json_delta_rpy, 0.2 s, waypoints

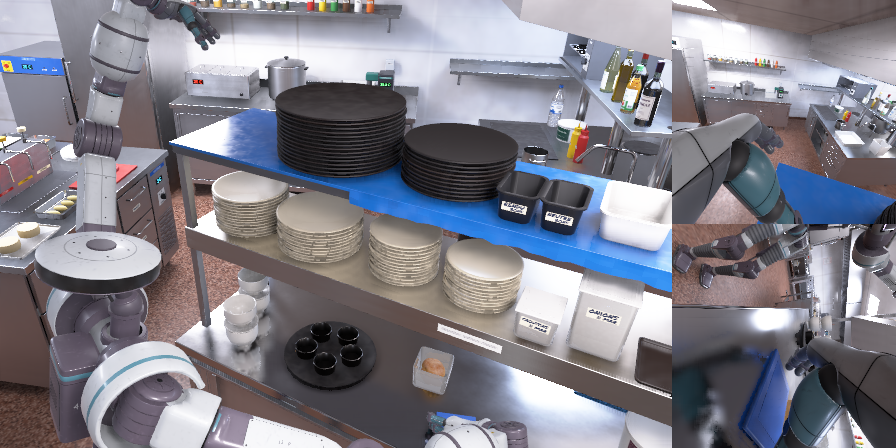R 826 -402 21, 53 52 -67, -66 75 5, 119, tips 21 -21 147, 30 132 151, 6 134 152. L 553 531 1022, 51 -36 -78, -59 -81 -1, 119, tips 21 14 152, 30 -130 154, 6 -130 154. Camera -107 -1055 1327, 51 70 -49, 81 -58 1

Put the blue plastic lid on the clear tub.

{"right": {"position": {"x": -0.5, "y": -0.8, "z": -1.6}, "thumb": {"thumb_x": 0.1, "thumb_y": -0.3, "thumb_z": -0.2}, "index": {"index_x": 0.0, "index_y": 0.0, "index_z": -0.3}, "middle": {"middle_x": 0.0, "middle_y": -0.6, "middle_z": 0.0}}, "left": {"position": {"x": 0.1, "y": 0.0, "z": 0.0}}}
